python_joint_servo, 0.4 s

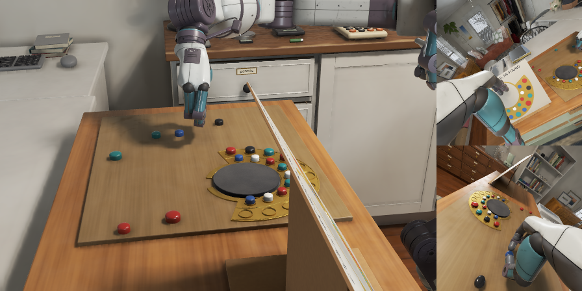R joints 122 40 -78 96 102 -65 -24, 770 -36 42, 1 0 -100, 21 98 0, 4, tips 24 39 134, 27 72 136, 9 54 82. L joints 42 87 45 115 94 -103 24, 508 527 321, 0 0 -100, -100 0 0, 119, tips 21 14 152, 30 -130 154, 6 -130 154. Torso joints 267. Base. Camera 858 1009 479, -11 -90 -43, -99 13 -2
right.servo_j([2.134, 0.701, -1.355, 1.682, 1.778, -1.139, -0.425])
right.gripper.move(0.004)
right.move_thumb(0.024, 0.039, 0.134)
right.move_index(0.027, 0.072, 0.136)
right.move_middle(0.009, 0.054, 0.082)
left.servo_j([0.729, 1.523, 0.788, 2.013, 1.633, -1.795, 0.419])
left.gripper.move(0.119)
left.move_thumb(0.021, 0.014, 0.152)
left.move_index(0.030, -0.130, 0.154)
left.move_middle(0.006, -0.130, 0.154)
torso.move(0.267)
base.move(0.000, 0.000, 0.000)

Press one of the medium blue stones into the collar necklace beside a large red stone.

right.servo_j([2.156, 0.654, -1.395, 1.853, 1.672, -1.077, -0.169])
right.gripper.move(0.000)
right.move_thumb(0.024, 0.045, 0.131)
right.move_index(0.028, 0.066, 0.134)
right.move_middle(0.009, 0.055, 0.079)
